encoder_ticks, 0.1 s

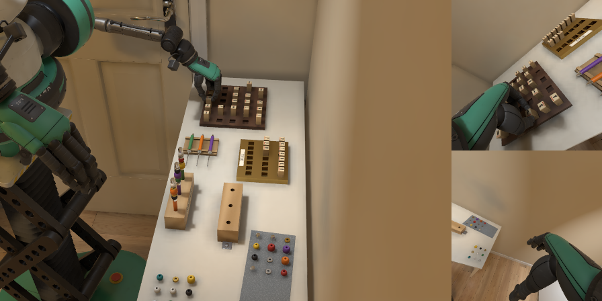R joints 99 79 -45 121 -88 104 -140, 368 -307 479, -1 0 -100, 100 0 -1, 96, tips 15 -12 123, 21 106 124, 4 106 125, -13 107 122, -28 104 102. L joints -48 43 39 120 48 -49 13, 315 489 48, 0 1 -100, -97 -22 -1, 3, tips 15 -34 124, 16 -59 126, 6 -44 69, -10 -40 61, -21 -40 55. Torso joints 304. Base. Camera 795 -789 1036, -24 71 -66, 95 31 0
3170,2949,1532,3426,1048,3235,455,96,15,-12,123,21,106,124,4,106,125,-13,107,122,-28,104,102,1496,2542,2495,3409,2594,1494,2193,3,15,-34,124,16,-59,126,6,-44,69,-10,-40,61,-21,-40,55,304,0,0,2048

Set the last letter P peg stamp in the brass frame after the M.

3170,2949,1532,3426,1048,3235,455,96,15,-12,123,21,106,124,4,106,125,-13,107,122,-28,104,102,1483,2544,2543,3441,2621,1455,2192,0,17,-49,120,19,-44,120,6,-44,67,-10,-40,59,-20,-40,54,304,0,0,2048
